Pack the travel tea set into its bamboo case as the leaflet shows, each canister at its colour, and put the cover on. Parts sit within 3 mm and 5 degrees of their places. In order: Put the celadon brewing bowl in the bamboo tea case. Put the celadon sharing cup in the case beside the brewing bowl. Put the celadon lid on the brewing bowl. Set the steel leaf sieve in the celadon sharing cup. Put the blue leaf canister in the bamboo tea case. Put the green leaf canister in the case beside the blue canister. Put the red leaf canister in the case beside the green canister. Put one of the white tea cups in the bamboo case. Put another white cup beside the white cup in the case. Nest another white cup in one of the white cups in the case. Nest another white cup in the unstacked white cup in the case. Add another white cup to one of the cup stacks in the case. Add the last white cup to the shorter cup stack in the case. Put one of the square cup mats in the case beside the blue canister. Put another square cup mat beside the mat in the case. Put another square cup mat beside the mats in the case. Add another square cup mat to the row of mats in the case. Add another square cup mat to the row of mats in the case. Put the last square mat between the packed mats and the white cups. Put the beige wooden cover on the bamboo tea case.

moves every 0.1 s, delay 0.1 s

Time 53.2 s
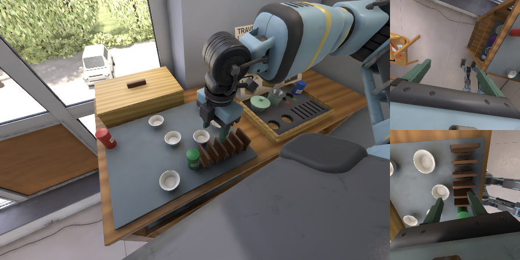C551 R505585313501600501560500420057e579520330 L374542252500600500586500550110e381497176 E470551

R468502471e457491506
R477501480e470493503
R486501487
R493501494
hold
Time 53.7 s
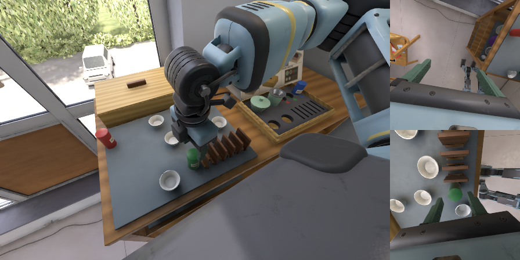C551 R494586303501600500560500420057e564517332 L374542252500600500586500550110e381497176 E470551

hold
hold
hold
R501508500
R501516500499500501500
R501519500
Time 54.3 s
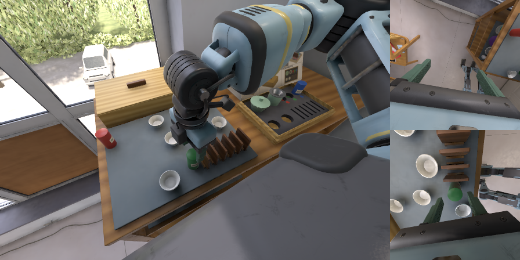C551 R494590303500600500560500420057e564519332 L374542252500600500586500550110e381497176 E470551

R501519501
R500517500
R500515499
R500509500
R500503500
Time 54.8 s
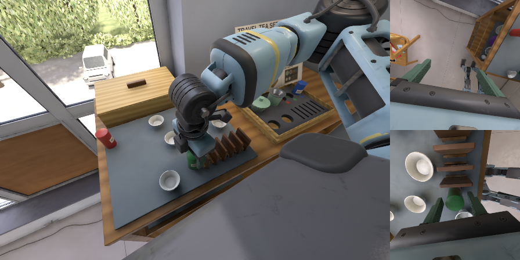C551 R494598303500600499560500420057e563524333 L374542252500600500586500550110e381497176 E470551

hold
R500500500500500500460
R500500500500500500460
R500500500500500500460e499496499
R500500500500500500462
